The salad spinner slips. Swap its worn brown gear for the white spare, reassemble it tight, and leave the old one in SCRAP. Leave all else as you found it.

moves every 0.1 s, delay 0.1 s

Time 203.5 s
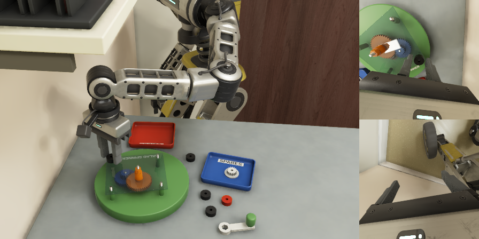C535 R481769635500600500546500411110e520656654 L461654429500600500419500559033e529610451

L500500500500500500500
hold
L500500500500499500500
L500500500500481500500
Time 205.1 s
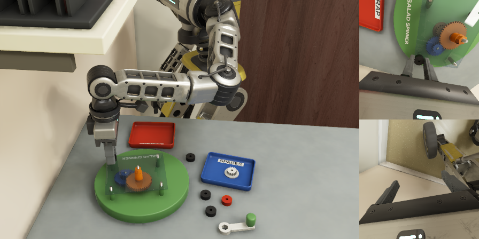C535 R481769635500600500546500411110e520656654 L461654429500600500529500404024e529613452

L500500500500443500500
L500500500500443500500
L500500500500442500500
L500500500500442500500
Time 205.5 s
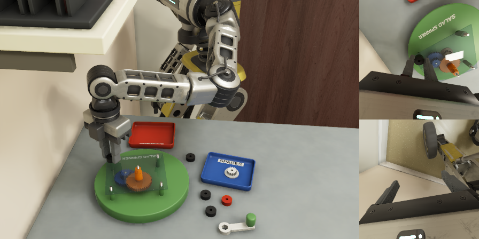C535 R481769635500600500546500411110e520656654 L461654430500600500596500471024e528615452

L500500500500442500500
L500500500500442500500
L500500500500443500500
L500500500500443500500
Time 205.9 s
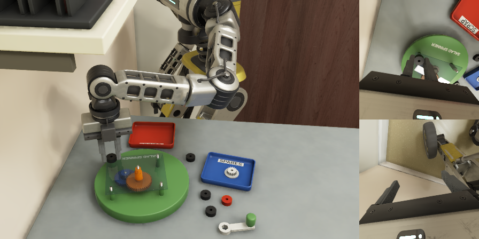C535 R481769635500600500546500411110e520656654 L461654429500600500589500545024e528616452

L500500500500442500500
L500500500500442500500
L500500500500444500500e496509503
L500500500500462500500
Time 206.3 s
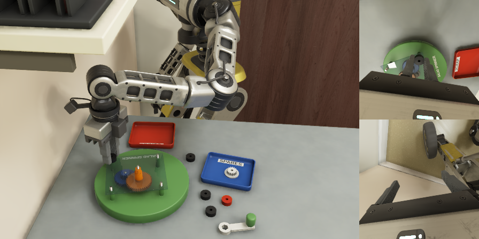C535 R481769635500600500546500411110e520656654 L461654429500600500524500597024e526619453

L500500500500485500500
hold
hold
L500500500500500500510
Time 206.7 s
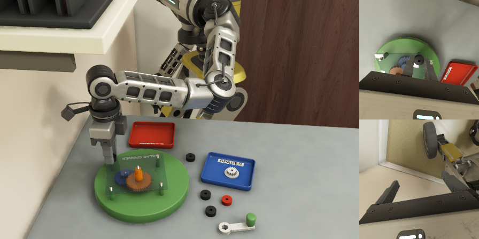C535 R481769635500600500546500411110e520656654 L461654429500600500511500599024e526620453

L500500500500500500509
hold
hold
L500500500500509500500
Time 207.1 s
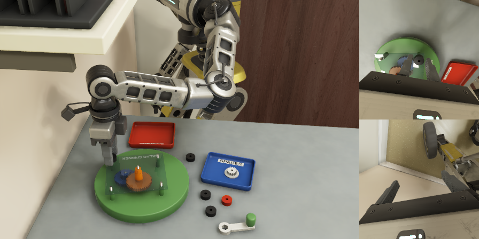C535 R481769635500600500546500411110e520656654 L461654429500600500511500599033e526619453

L500500500500531500500
L500500500500550500500
L500500500500557500500
L500500500500557500500
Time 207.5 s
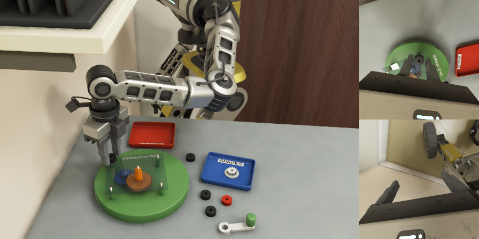C535 R481769635500600500546500411110e520656654 L461654429500600500568500573033e527618453

L500500500500557500500
L500500500500558500500
L500500500500558500500
L500499500500558500500
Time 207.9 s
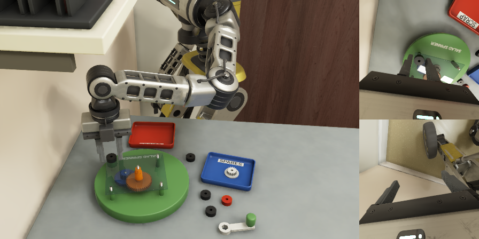C535 R481769635500600500546500411110e520656654 L461654429500600500600500495033e528616452

L500500500500557500500
L500500500500557500500
L500500500500558500500
L500500500500558500500
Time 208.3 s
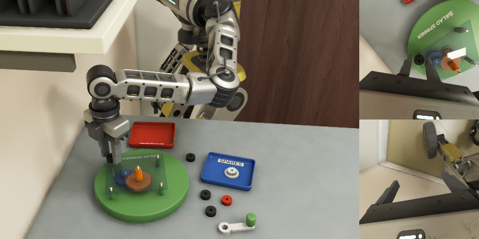C535 R481769635500600500546500411110e520656654 L461654429500600500560500420033e528614452

L500500500500557500500
L500500500500557500500
L500500500500558500500
L500500500500558500500
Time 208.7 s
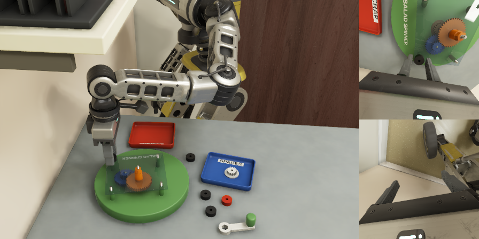C535 R481769635500600500546500411110e520656654 L461654430500600500467500406033e529612451

L500500500500557500500
L500500500500557500500
L500499500500558500500
L500500500500558499500
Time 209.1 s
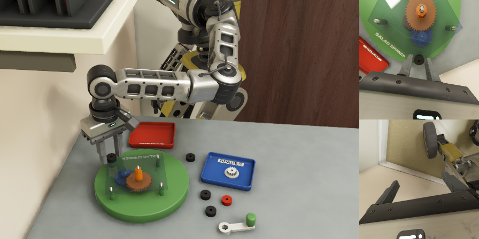C535 R481769635500600500546500411110e520656654 L461654429500600500411499454033e529611451

L500500500500557499500
L500500500500557500500
L500500500500558500500
L500500500500549500500
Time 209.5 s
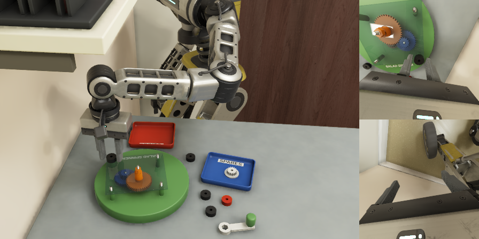C535 R481769635500600500546500411110e520656654 L461654430500600500408500539033e529610451

L500500500500526500500
hold
hold
L500500499500500500467
